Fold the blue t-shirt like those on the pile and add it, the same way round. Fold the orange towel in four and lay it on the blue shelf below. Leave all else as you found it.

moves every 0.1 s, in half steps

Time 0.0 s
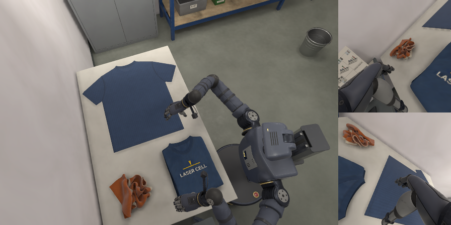C564 R499779379500600500401500485096t515488623i521606624m504606625r487607622l472604602e559775440 L512779263500600500599500515096t515512623i521394624m504394625r487393622l472396602e577764205

hold
R500498500 L500498500
R500490500e500492500 L500492500e500492500
R500482500e500482500 L500482500e500482500
R501474499e501472501 L501472499e500472500
R501466499e501466501 L501466499e500466500
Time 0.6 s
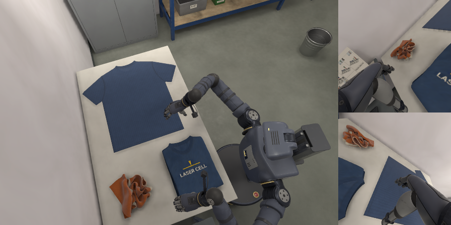C564 R499776379500600500401500485096t515488623i521606624m504606625r487607622l472604602e559771440 L512775263500600500599500515096t515512623i521394624m504394625r487393622l472396602e577760205

R500458500e499462499 L500460500e500460500
R500452500e497458497 L500452500e499456501
R500448500e497454497 L501448501e500454503
R501456501e500458500 L501456501e500460500
R501460501e501460501 L500460500e500460500
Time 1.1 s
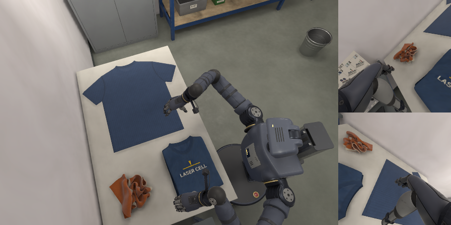C564 R499763379500600500401500485096t515488623i521606624m504606625r487607622l472604602e559760439 L512762263500600500599500515096t515512623i521394624m504394625r487393622l472396602e577749205

R500460500e500460500 L500460500e500460500
R500462500e500462500 L500462500e500462500
R500462500e500462500 L500460500e500462500
R500462500e500462500 L500460500e500462500
R500462500e500462500 L500462500e501462499
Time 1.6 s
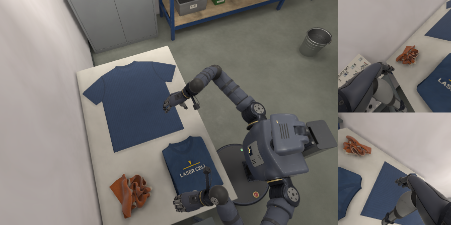C564 R499752379500600500401500485096t515488623i521606624m504606625r487607622l472604602e559749439 L512751263500600500599500515096t515512623i521394624m504394625r487393622l472396602e577738205

R500462500e500462500 L500464500e501462499
R500462500e500462500 L501462499e501462499
R501462499e500462500 L501462499e500462500
R501464499e500462500 L500464500e500462500
R500464500e500462500 L500464500e500462500
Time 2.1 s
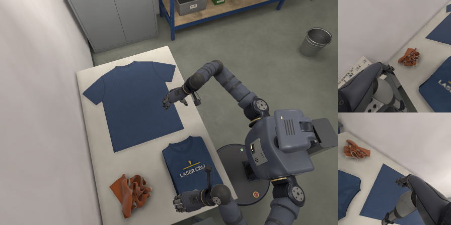C564 R500742379500600500401500485096t515488623i521606624m504606625r487607622l472604602e559739439 L512741263500600500599500515096t515512623i521394624m504394625r487393622l472396602e577727205

R499460501e500460500 L500460500e500462500
R500460500e500460500 L500460500e500462500
R501462499e500462500 L500462500e500462500
R500464500e500464500 L500464500e500464500
R500464500e500466500 L500464500e500464500
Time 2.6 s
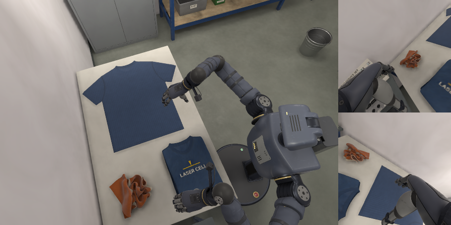C564 R499731379500600500401500485096t515488623i521606624m504606625r487607622l472604602e559728439 L512730263500600500599500515096t515512623i521394624m504394625r487393622l472396602e577717205

R500462500e500464500 L500464500e500464500
R500462500e500462500 L500462500e500464500
R500466500e501464501 L501464499e500464500
R500464500e500464500 L503464500e500464500
R501464501e500466500 L500466500e500464500
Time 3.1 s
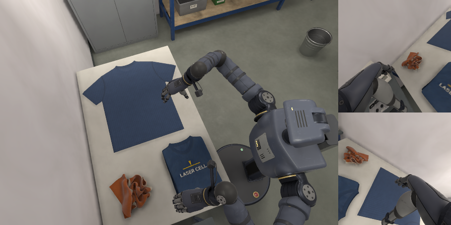C564 R499721379500600500401500485096t515488623i521606624m504606625r487607622l472604602e559718439 L512720262500600500599500515096t515512623i521394624m504394625r487393622l472396602e577707205

R503462500e500464500 L500464500e500464500
R500464500e500464500 L500464500e500464500
R500464500e500464500 L500464500e500464500
R500468500e501466501 L500468500e499466499
R500476500e504466504 L500474500e500468497
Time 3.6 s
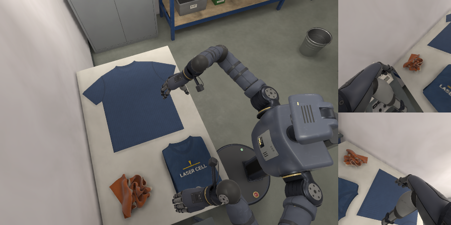C564 R499711379500600500401500485096t515488623i521606624m504606625r487607622l472604602e559708440 L512711263500600500599500515096t515512623i521394624m504394625r487393622l472396602e577697205

R500484500e503478503 L500484500e502478496
Re500492500 L500492500
L500498500
hold
hold
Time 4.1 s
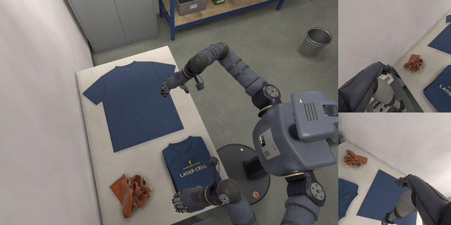C564 R499710379500600500401500485096t515488623i521606624m504606625r487607622l472604602e559705440 L512709263500600500599500515096t515512623i521394624m504394625r487393622l472396602e577694205

hold
hold
B500500495
B500500484
B500500469
R501500504 L500498506 B500500456
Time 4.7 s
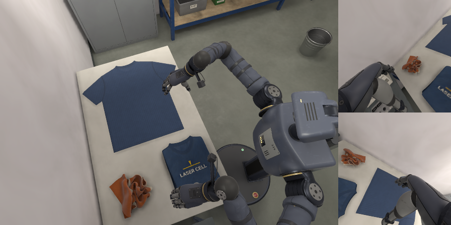C564 R502709385500600500401500490096t515488623i521606624m504606625r487607622l472604602e565705443 L509709268500600500599500510096t515512623i521394624m504394625r487393622l472396602e571694208

B500500446
R503500506 B500500438
R503498503 B500500432
B500500427
B500500426
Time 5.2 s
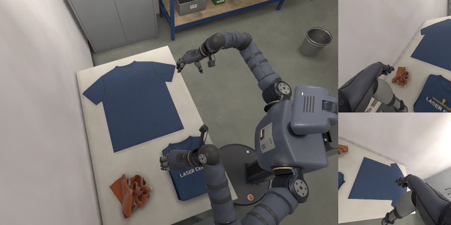C564 R521709416500600500401500514096t515488623i521606624m504606625r487607622l472604602e596705457 L499709301500600500599500486096t515512623i521394624m504394625r487393622l472396602e545694227

L501500501 B500500427
B500500431
B500500437
B500500445
B500500456
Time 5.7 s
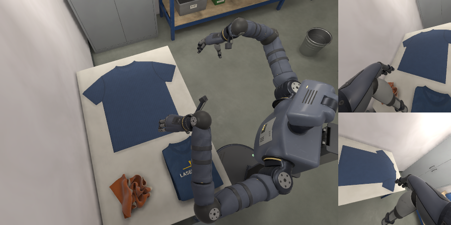C564 R548709442500600500408500538096t515488623i521606624m504606625r487607622l472604602e631705463 L498709336500600500592500462096t515512623i521394624m504394625r487393622l472396602e524694253

B500500468
R497500497 L499498496 B500500481
hold
R496500496 L497500494 B500500499
B500500499
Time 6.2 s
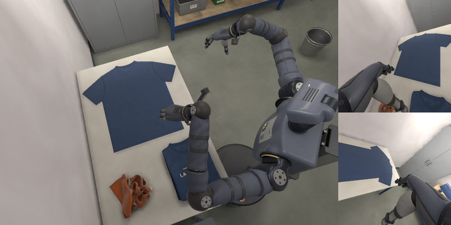C564 R556709448500600500410500544096t515488623i521606624m504606625r487607622l472604602e640705463 L499708345500600500590500456096t515512623i521394624m504394625r487393622l472396602e519694261

B500500497
B500500494
B500500492
B500500491
B500500491
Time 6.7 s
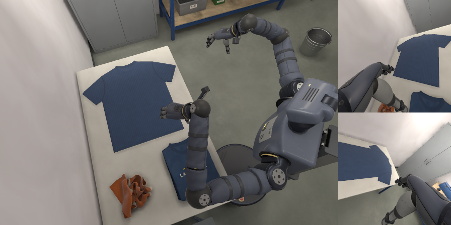C564 R558710449500600500411500546096t515488623i521606624m504606625r487607622l472604602e643705463 L500709348500600500589500454096t515512623i521394624m504394625r487393622l472396602e518694263

B500500489
B500500488
B500500487
B500500486
B500500485
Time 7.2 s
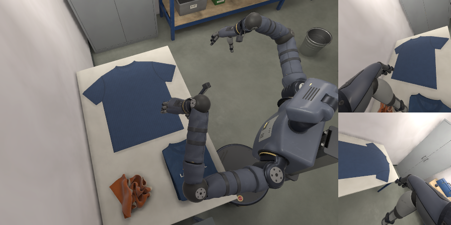C564 R564709453500600500414500550096t515488623i521606624m504606625r487607622l472604602e649705463 L501709354500600500586500450096t515512623i521394624m504394625r487393622l472396602e515694269

B500500484
B500500483
B500500483
B500500483
B500500483
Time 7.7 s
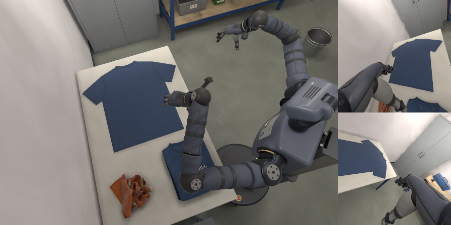C564 R573709457500600500417500556096t515488623i521606624m504606625r487607622l472604602e658705462 L503709363500600500583500444096t515512623i521394624m504394625r487393622l472396602e512694276

B500500483
B500500483
B500500483
B500500483
B500500483
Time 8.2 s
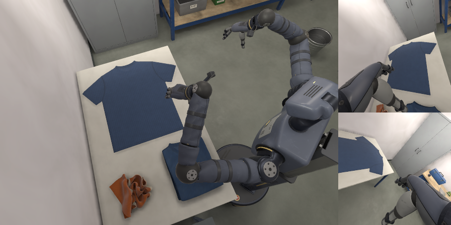C564 R582709461500600500421500561096t515488623i521606624m504606625r487607622l472604602e667705460 L506709372500600500579500439096t515512623i521394624m504394625r487393622l472396602e509694285

B500500484
B500500485
B500500486
B500500486
B500500487
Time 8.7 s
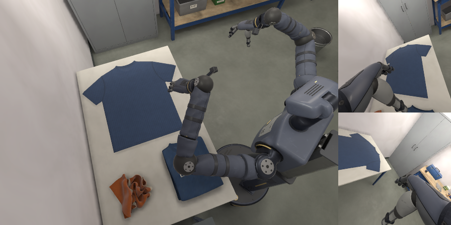C564 R590709464500600500425500566096t515488623i521606624m504606625r487607622l472604602e675705458 L509709379500600500576500434096t515512623i521394624m504394625r487393622l472396602e507694292

B500500489
B500500490
B500500491
B500500492
B500500494
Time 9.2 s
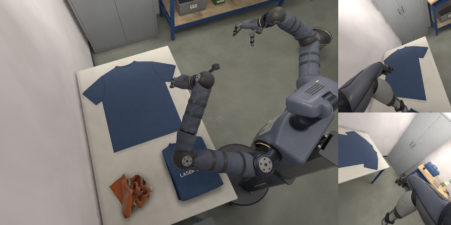C564 R595709466500600500427500568096t515488623i521606624m504606625r487607622l472604602e680705456 L511709384500600500573500432096t515512623i521394624m504394625r487393622l472396602e506694297

B500500496
B500500497
hold
hold
hold
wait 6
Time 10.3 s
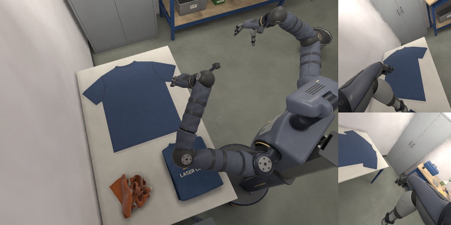C564 R596709466500600500428500569096t515488623i521606624m504606625r487607622l472604602e681705456 L512709385500600500572500431096t515512623i521394624m504394625r487393622l472396602e506694298

hold
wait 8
B498500500
B489500500
B474500500
B461500500
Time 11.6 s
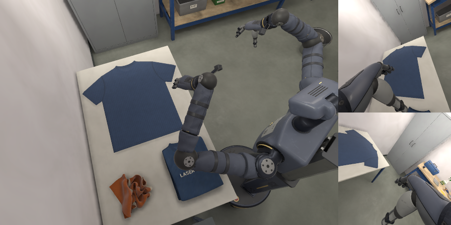C564 R600710462501600499428501569096t515488623i521606624m504606625r487607622l472604602e685705452 L516710381501600499572499431096t515512623i521394624m504394625r487393622l472396602e510694295

B454500500
B455500500
B465500500
B481500500
B495500496
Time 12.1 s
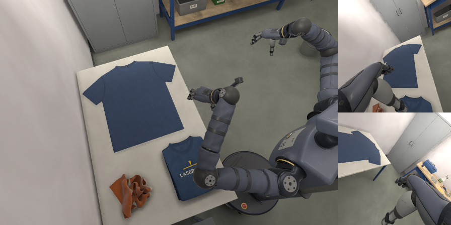C564 R616709447499600501428499569096t515488623i521606624m504606625r487607622l472604602e699705439 L531708366499600501572501431096t515512623i521394624m504394625r487393622l472396602e524694281

B502500484
B502500468
R508498500 L508496500 B500500452
R516496496 B499500441
L508496500 B500500434
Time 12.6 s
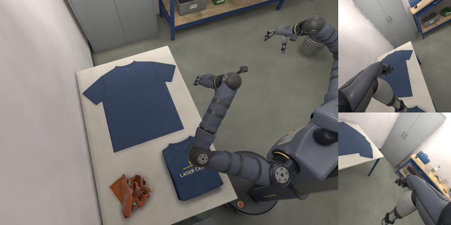C564 R639709453500600500440500580096t515488623i521606624m504606625r487607622l472604602e717705431 L542708387500600500560500420096t515512623i521394624m504394625r487393622l472396602e522694299

B500500431
B500500431
R497500500 B500500436
B500500444
B500500456
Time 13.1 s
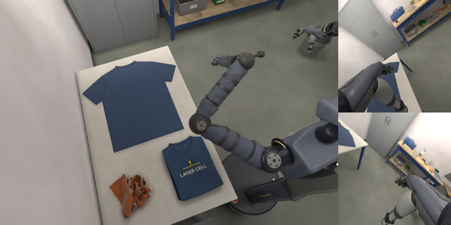C564 R674710453500600500461500592096t515488623i521606624m504606625r487607622l472604602e746706412 L564709412500600500539500408096t515512623i521394624m504394625r487393622l472396602e524694332

R499498499 B500500470
R493500501 B500500485
R490500501 L492502497 B502500497
B507500501
B514500501
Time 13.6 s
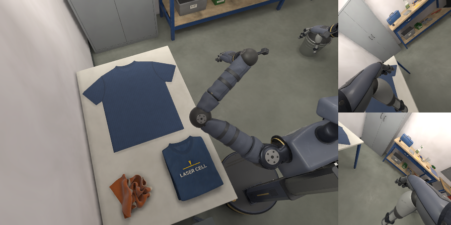C564 R678709453500600500464500593096t515488623i521606624m504606625r487607622l472604602e751705408 L567708416500600500536500407096t515512623i521394624m504394625r487393622l472396602e525694341

B520500500
B526500500
B532500500
B538500500
B544500500
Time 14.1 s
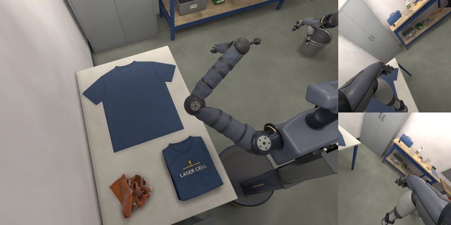C564 R672709470500600500464500593096t515488623i521606624m504606625r487607622l472604602e746705423 L561708433500600500536500407096t515512623i521394624m504394625r487393622l472396602e520694355

B549500500
B553500500
B557500500
B561500500
B564500501
